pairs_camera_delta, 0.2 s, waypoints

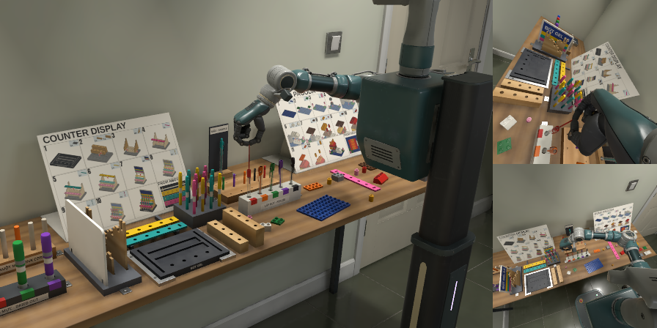R 4 -52 1686, -1 94 33, -97 8 -25, 0, tips 17 39 106, 19 51 108, 6 44 70, -10 41 62, -21 40 56. Base. Camera 785, 4 -93 -37

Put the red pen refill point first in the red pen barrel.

position x=+0 y=+14 z=+6 rotation rx=+0.1 ry=+0.0 rz=+0.1 thumb thumb_x=+0 thumb_y=+2 thumb_z=-1 index index_x=+0 index_y=-2 index_z=-1 middle middle_x=+0 middle_y=+0 middle_z=+0 ring ring_x=+0 ring_y=+0 ring_z=+0 little little_x=+0 little_y=+0 little_z=+0 | base forward=+0 left=+0 turn_left=+0.0
